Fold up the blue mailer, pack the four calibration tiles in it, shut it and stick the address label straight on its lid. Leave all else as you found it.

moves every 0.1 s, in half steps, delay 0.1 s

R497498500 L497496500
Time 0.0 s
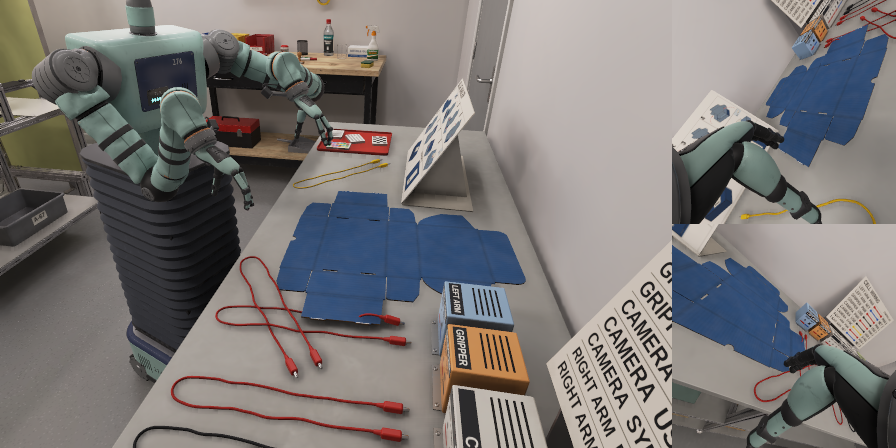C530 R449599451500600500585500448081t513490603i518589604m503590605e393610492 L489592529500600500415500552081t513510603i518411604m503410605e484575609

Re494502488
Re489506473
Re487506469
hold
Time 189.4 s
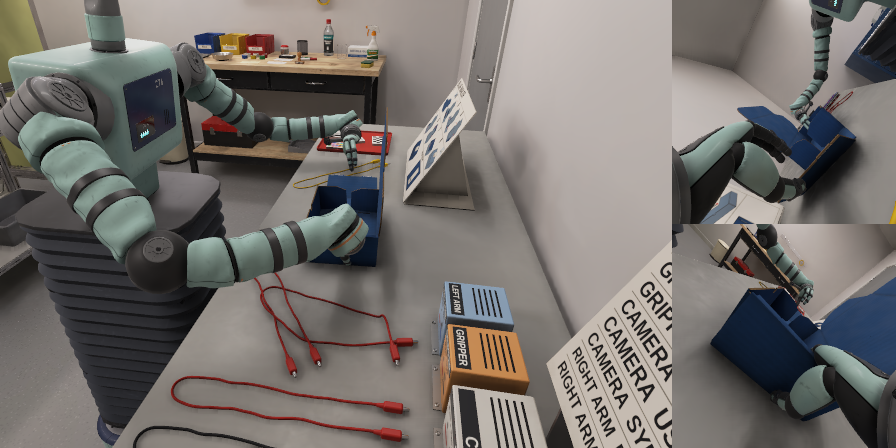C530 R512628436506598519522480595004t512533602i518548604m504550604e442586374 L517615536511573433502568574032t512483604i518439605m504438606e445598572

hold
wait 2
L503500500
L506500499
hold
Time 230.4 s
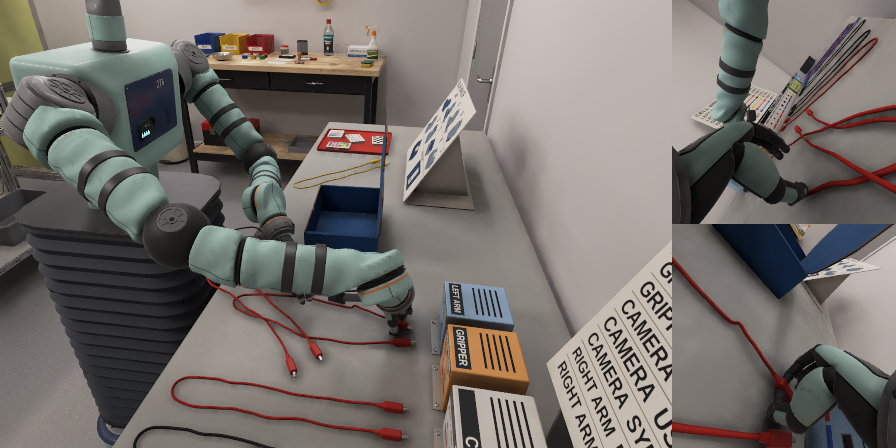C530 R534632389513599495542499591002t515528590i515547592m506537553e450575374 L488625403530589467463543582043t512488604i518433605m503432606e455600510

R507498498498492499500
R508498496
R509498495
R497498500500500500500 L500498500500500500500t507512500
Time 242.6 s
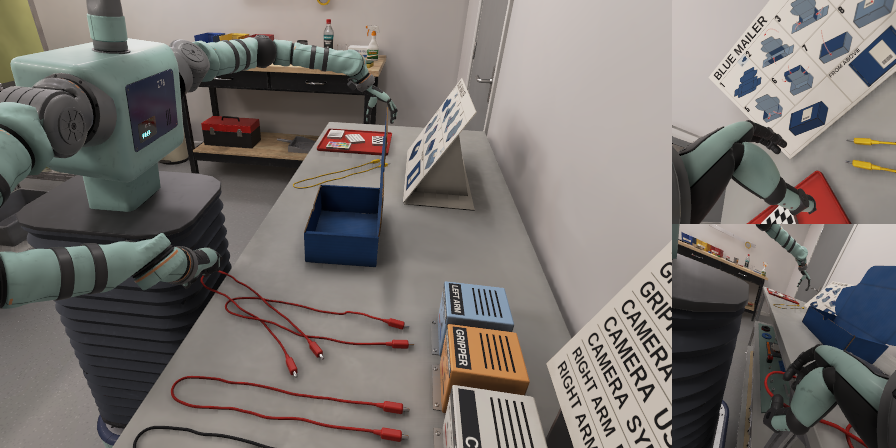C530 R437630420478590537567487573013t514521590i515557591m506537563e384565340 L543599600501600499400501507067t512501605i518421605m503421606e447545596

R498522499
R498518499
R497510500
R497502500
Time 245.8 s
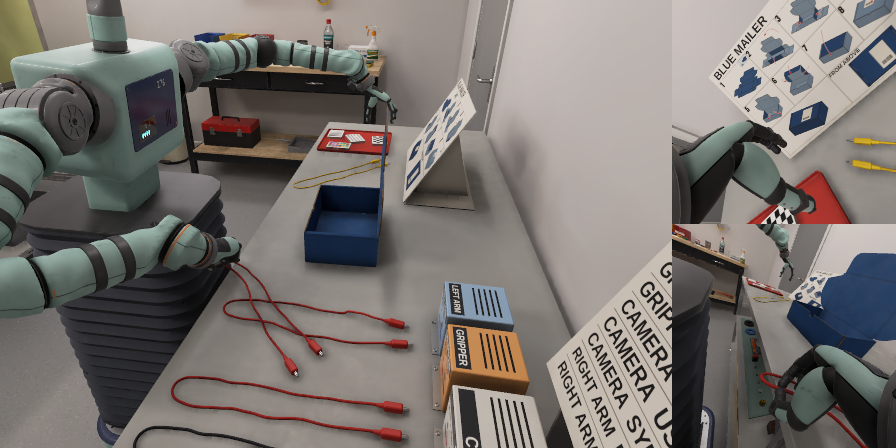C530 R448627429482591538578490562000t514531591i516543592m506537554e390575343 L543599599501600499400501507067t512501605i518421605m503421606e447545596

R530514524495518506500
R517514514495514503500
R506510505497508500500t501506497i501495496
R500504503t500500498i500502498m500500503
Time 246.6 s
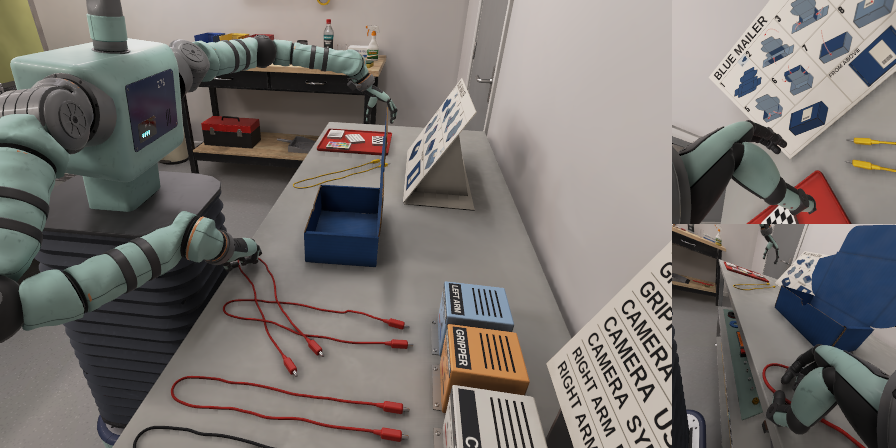C530 R455631434483591537585495552007t514525590i515553591m505536560e395587349 L543599600501600499400501507067t512501605i518421605m503421606e447545596

Ri500502500m500500502
hold
R497490497i500499500
R497478497
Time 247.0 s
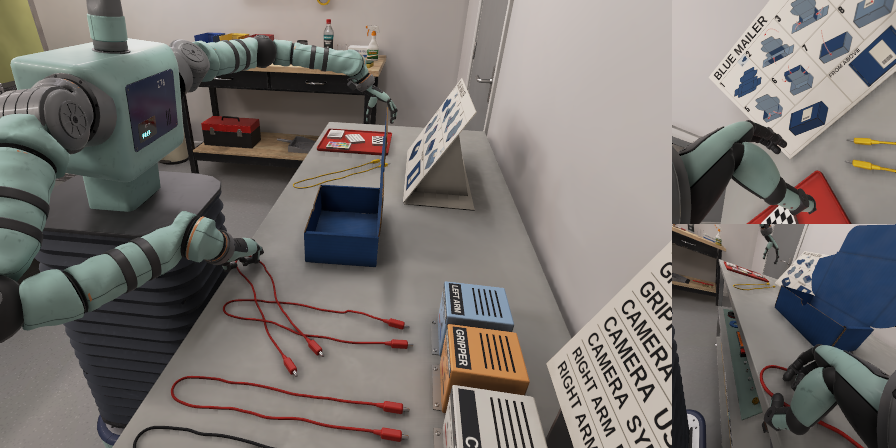C530 R455631434483591537585495552011t514523591i514557591m505536562e395587349 L543599600501600499400501507067t512501605i518421605m503421606e447545596

R505464494500498497500
R514450486499496492500
R514454486500494490500
R508474491501496493500
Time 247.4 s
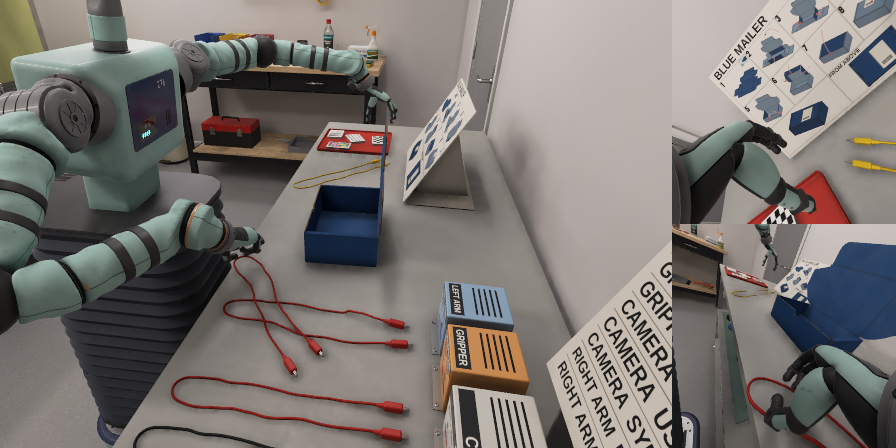C530 R457623432486592536584492553012t514522591i514556592m505536562e397582347 L543599600501600499400501507067t512501605i518421605m503421606e447545596

R503490497
hold
R498498499
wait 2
Rt500500501i500501502m500500501
Rt500495507i499508508m500501508
Rt500483513i500519513m499512529
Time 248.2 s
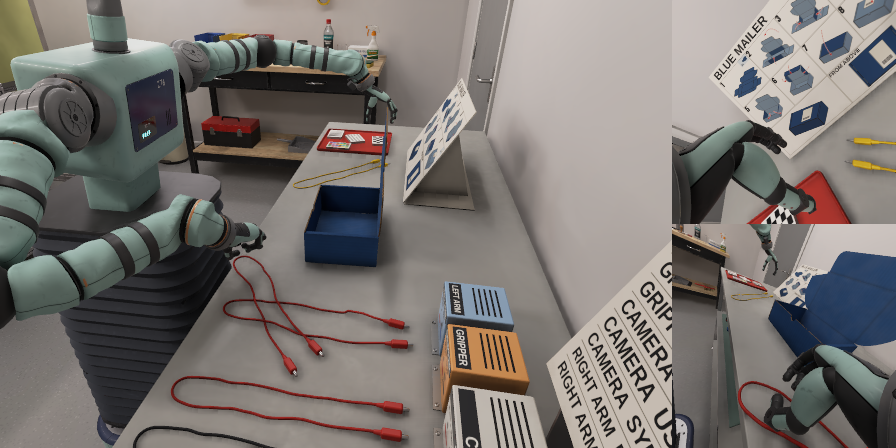C530 R458621431487592536583490554012t514522591i514557592m505536562e398580346 L543599600501600499400501507067t512501605i518421605m503421606e447545596

Rt500474512i502526510m498531539
Rt500474506i504521504m499549532
Rt498482500i503511500m500537515
Ri502506499m500523502
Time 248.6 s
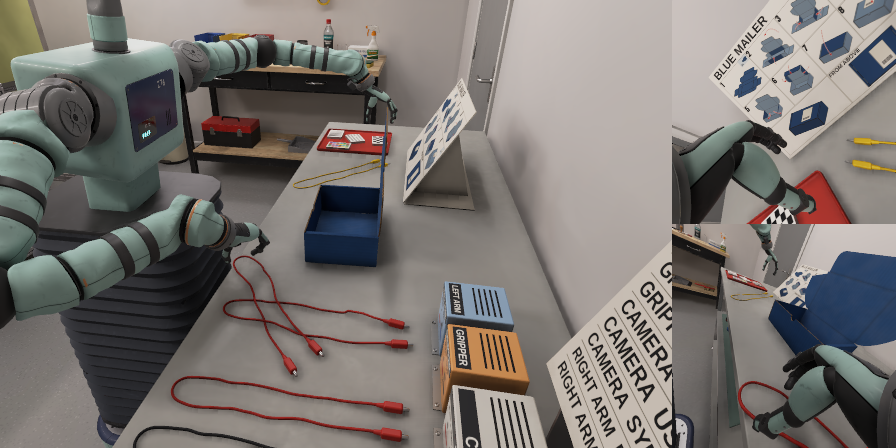C530 R458621431487592536583490554063t514498605i515583605m503564603e398580346 L543599600501600499400501507067t512501605i518421605m503421606e447545596

Rm500511499
Rm500507500
hold
B500504500
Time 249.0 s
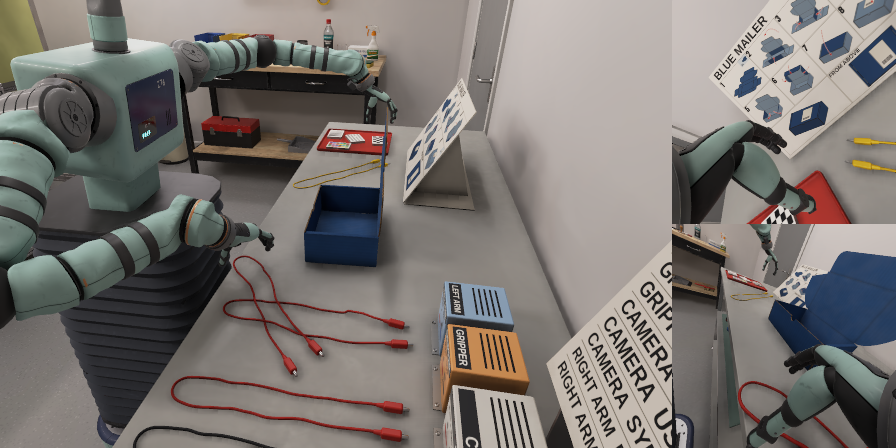C530 R458621431487592536583490554081t513490603i517589604m504588605e398580346 L543599600501600499400501507067t512501605i518421605m503421606e447545596

B500515500
B499529500
B499542500
B499551500
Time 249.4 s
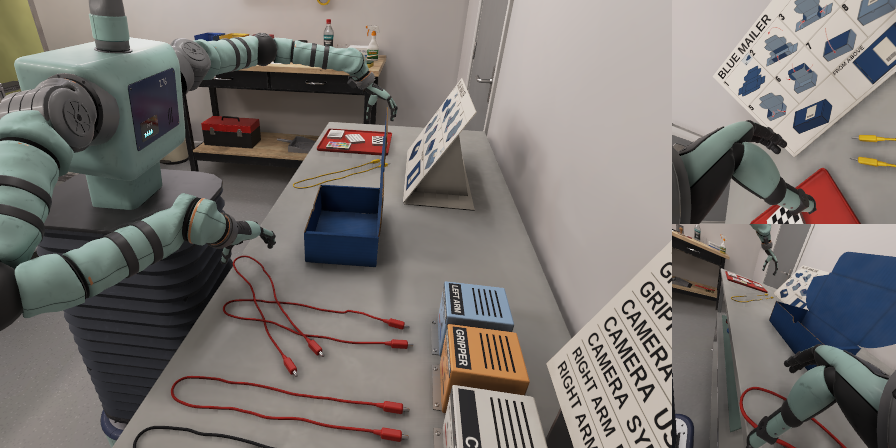C530 R459621436487592537583490554081t513489603i517589604m504590605e398580352 L543598604501600500400501507067t512501605i518421605m503421606e448545602

B499556500
B499555500
B499549499
B500539499
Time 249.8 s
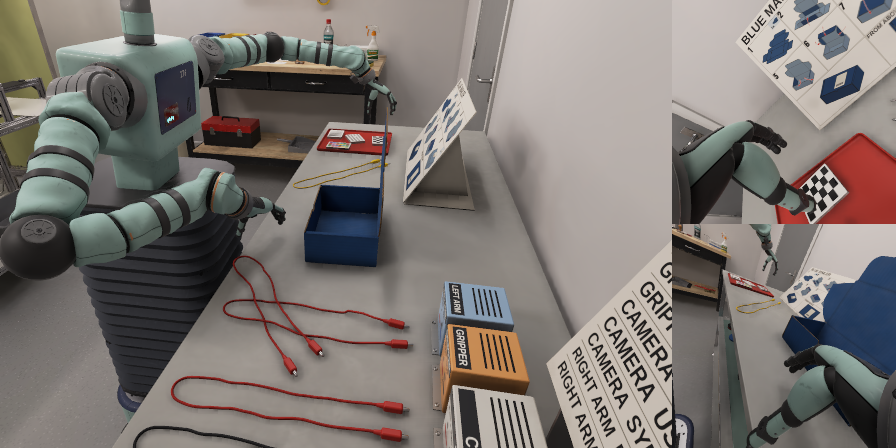C530 R461621462487593536583491554081t513489603i517589604m504590605e401580375 L546600630501600499400501507067t512501605i518421605m503421606e450545625

B500525500
hold
hold
hold
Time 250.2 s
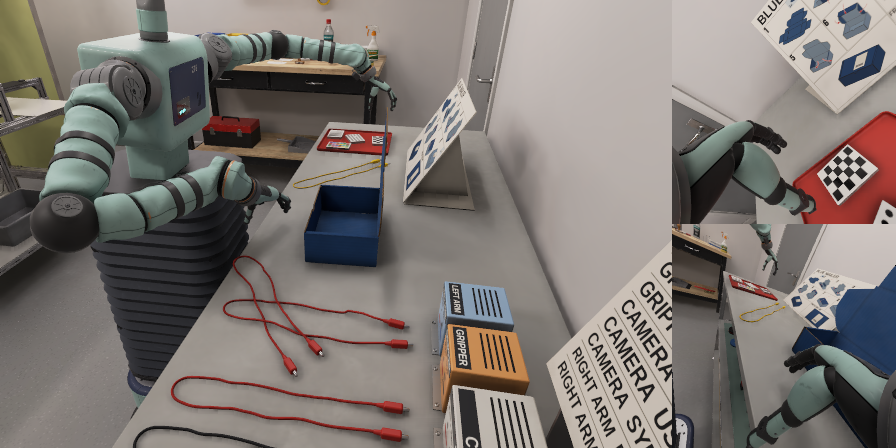C530 R463621473487593536583491554081t513489603i517589604m504590605e402579386 L548600642501600499400501507067t512501605i518421605m503421606e452545637

hold
hold
hold
hold
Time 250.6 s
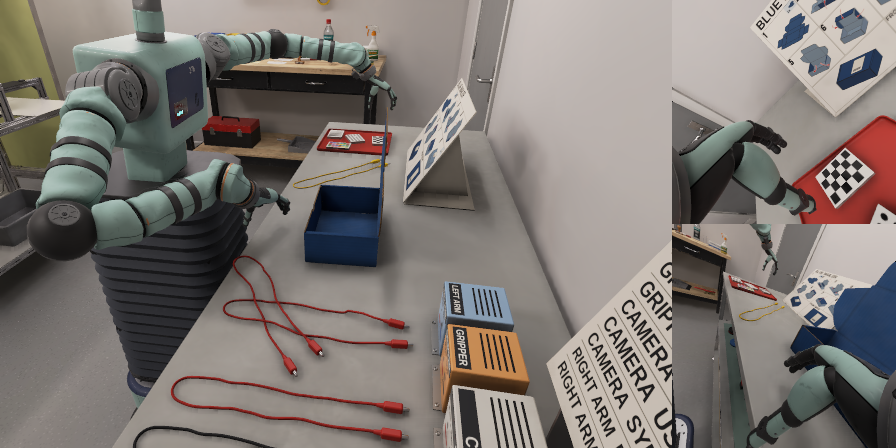C530 R463621472487592536583490554081t513489603i517589604m504590605e402580386 L548599640501600500400501507067t512501605i518421605m503421606e452545637

hold
hold
R500478490500500497500 L498512493
R505456484497500495500 L498536493501500498500
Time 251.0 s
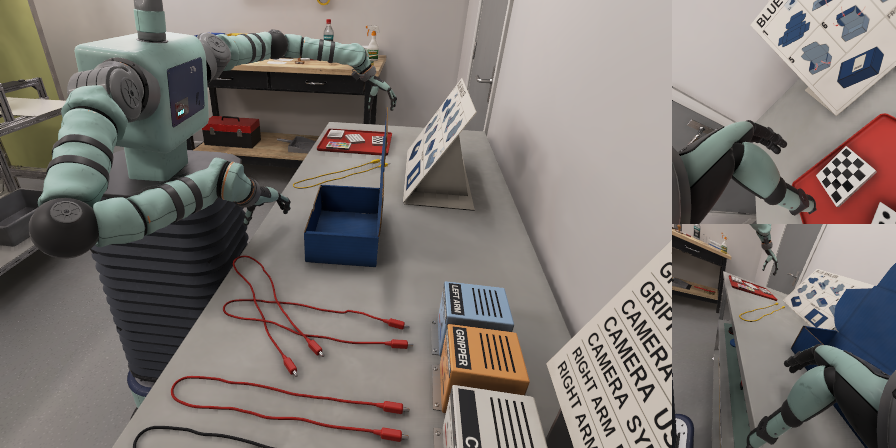C530 R463621472487592536583490554081t513489603i517589604m504590605e402580386 L548599640501600499400501507067t512501605i518421605m503421606e452545637

R512434476495500491500 L499560494
R518420465493498487500 L499572494
R526424452493498487500 L501562496
R535436441493498487500 L498542496
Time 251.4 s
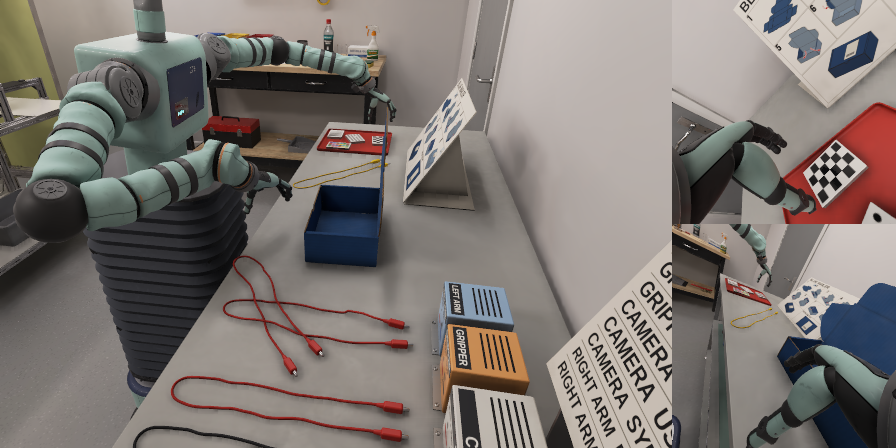C530 R466608467494594532582487555081t513489603i517589604m504590605e403568382 L548611639502600500400502507067t512501605i518421605m503421606e453551636

R544454430491500485500 L497518497
R550470425491500485500e485464493
R553482422493500487500
R554486420493500487500
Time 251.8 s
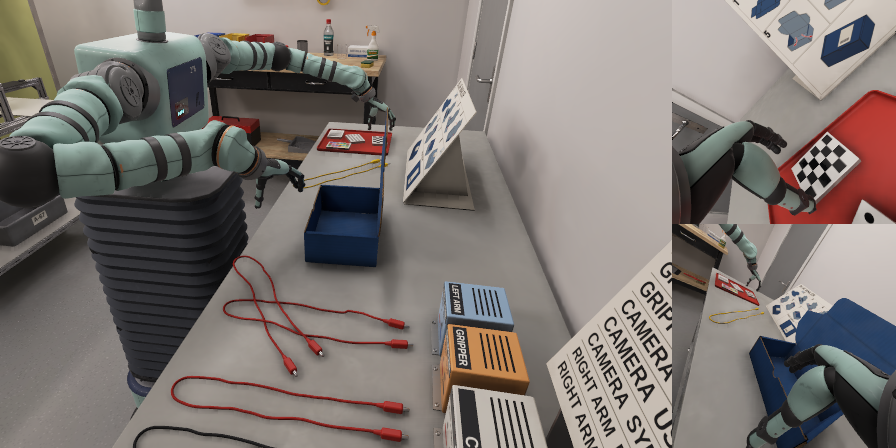C530 R476598452503596526580482557081t513489603i517589604m504590605e400554379 L548618639502600500400502507067t512501605i518421605m503421606e454554635

R554488423491500485500
R554488423491498485500
R553486422492498488500
R550486425492500488500
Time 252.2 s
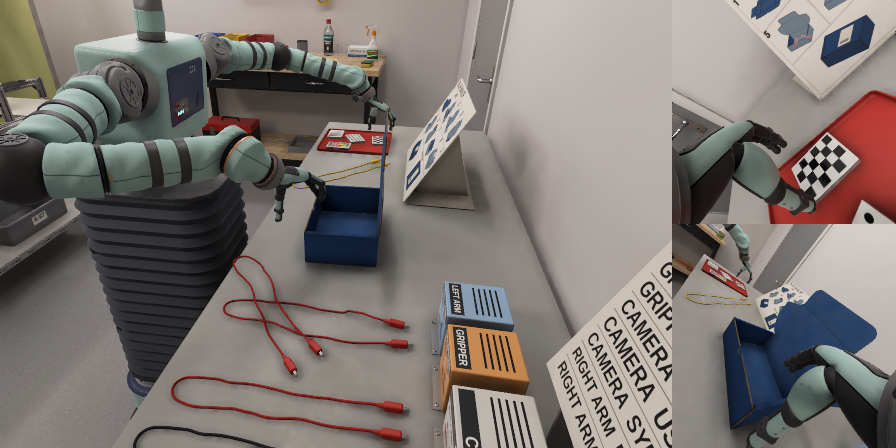C530 R488596435513597521578477559081t513489603i517589604m504590605e400553379 L548617639502600500400502507067t512501605i518421605m503421606e454554635

R539490442493500489500
R526492462496500492500
R513494480497502495500
R503496493
